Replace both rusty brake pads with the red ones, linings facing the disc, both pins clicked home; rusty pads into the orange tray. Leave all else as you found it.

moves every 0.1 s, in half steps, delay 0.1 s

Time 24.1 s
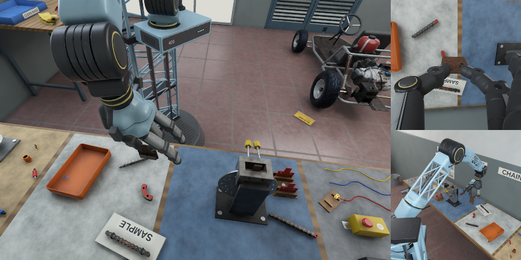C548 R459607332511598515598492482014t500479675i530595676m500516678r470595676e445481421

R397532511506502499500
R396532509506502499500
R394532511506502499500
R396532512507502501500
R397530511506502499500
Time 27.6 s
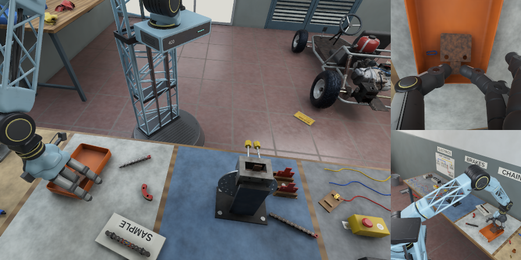C548 R395657328508600499597492477013t500480675i530595676m500517678r470595676e411510412

hold
Rt500512496m500480492
Rt500501500m500499500
Rt500499500m500501500
hold
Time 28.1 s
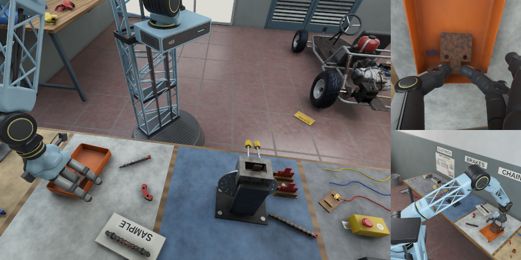C548 R395657328508600498597492477016t500479676i530595676m500519679r470595676e411510412

R502500501t500499499
Rm500500499
R500496500t500495499i500502499m500504499r500502499
R500490500t500490500i500515492m500510499r500515492
R500474500t500488501i500517491m500512500r500517491
R502456501t500493501i500516490m500508500r500516490
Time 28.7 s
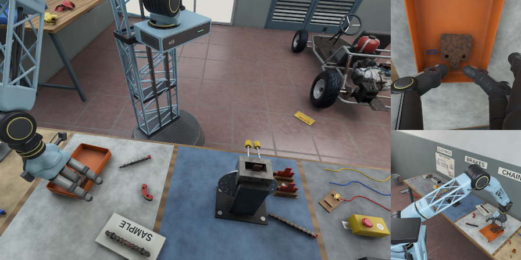C548 R395655328508600498597492477034t500470675i530607670m500527678r470607670e412508412

R507436501i500515489r500515489
R517426498i500513490r500513490
R539428496500498500500
R561438496
R583450494i500502498r500502498
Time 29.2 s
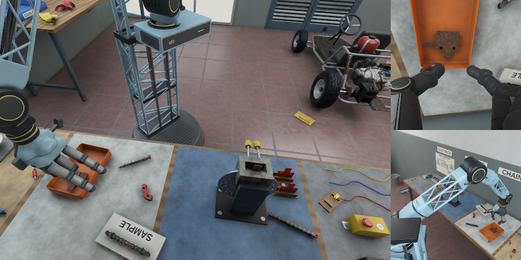C548 R403638328508600498597492478040t500467676i530623658m500531678r470623658e417496417

R597460493501498498500
R604464491
R603466492500498500500
R603464492500498500500
R604466493
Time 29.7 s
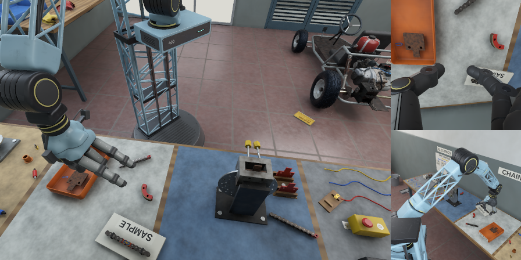C548 R430628326508600498598492479040t500467676i530625657m500531678r470624657e432488418

R604464491501498498500
R604466491501496498500
R603466492
R603464492500498500500
R604464493500498500500
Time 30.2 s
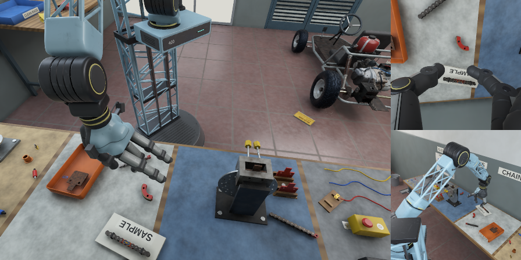C548 R460618324508600498598492482040t500467676i530625657m500531678r470625657e446482419

R606466492
R604466491500498500500
R604464491500498500500
R603464492500498500500
R603466492500498500500
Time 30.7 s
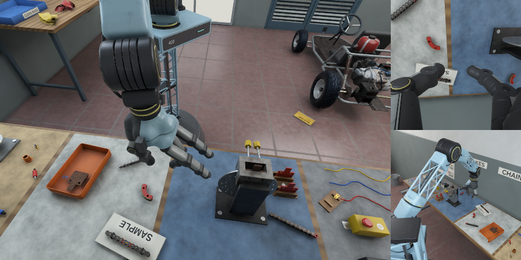C548 R487609322508600498598492483040t500467676i530625657m500531678r470625657e460480420

R603466492500496500500
R604468493
R606470492
R606472492501498498500
R606474492
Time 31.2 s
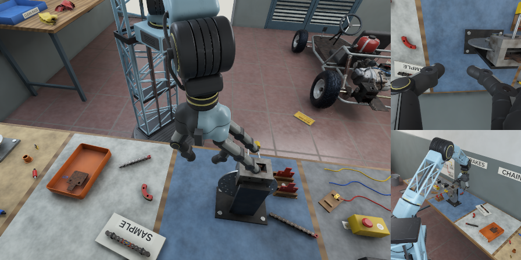C548 R512601321508600499599492485040t500467676i530625657m500531678r470625657e473481420

R603478492498498499500
R600484492498498499500
R596490494500498500500
R582502493500498500500
R562510494
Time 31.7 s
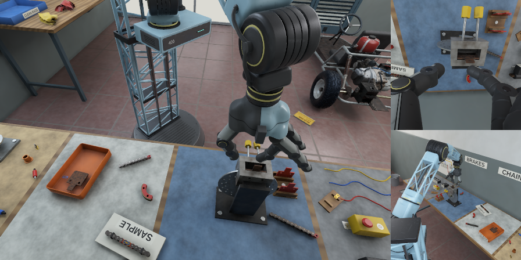C548 R540598319508600499599492487040t500467676i530625657m500531678r470625657e486487417

R535516498
R517512498
hold
R500502500
hold
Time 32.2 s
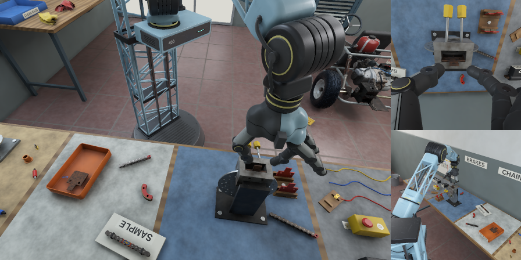C548 R543601319508600499599492487040t500467676i530625657m500531678r470625657e489490416

R500500500
R500500500t500501500m500499500
R500506500t500504500m500496500
R500514500
R498524499500498500500t500504500m500496500
R498528499t500504500m500496500
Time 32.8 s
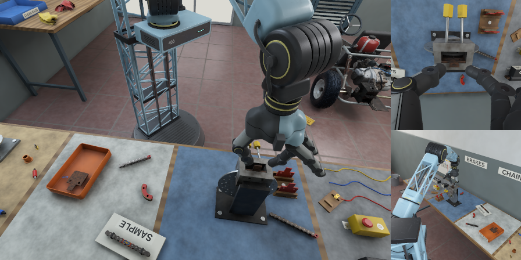C548 R543604319508600499599492488032t500471676i530625657m500526678r470625657e489491415

R500526500t500504500m500496500
R500518500t500504500m500496500
Rt500504500m500496500
Rt500504500m500496500
Rt500504500m500496500
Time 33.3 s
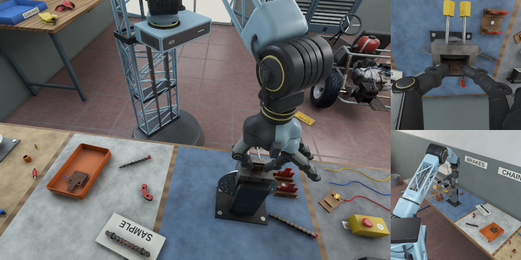C548 R543607319508600499599492488020t500477675i530625657m500521678r470625657e489492414

Rt500504500m500496500
Rt500504500m500496500
Rt500501500m500499500
Rt500503499i500497503m500494498r500497503
R500502500t500506497i500493506m500489495r500493506
Rt500508497i500493506m500487495r500493506
Rt500508497i500492506r500492506
